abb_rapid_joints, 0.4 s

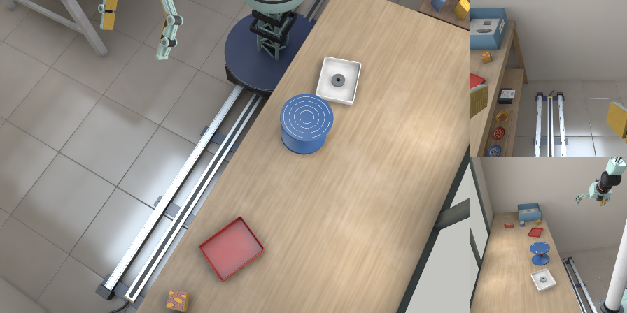R joints 0 15 140 0 -21 -171, 728 4 367, 72 0 -69, -10 -99 -11, 176. Torso joints 165. Camera 1079 569 1139, -27 -24 -93, -51 86 -8
MoveAbsJ [-0.3,15.2,139.7,-0.1,-21.1,-171.1], vmax, fine, tool0;
g_MoveTo 176.0;
Set_torso [165.0];

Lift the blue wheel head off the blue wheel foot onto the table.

MoveAbsJ [-1.4,15.0,139.5,2.6,-19.7,-168.0], vmax, fine, tool0;
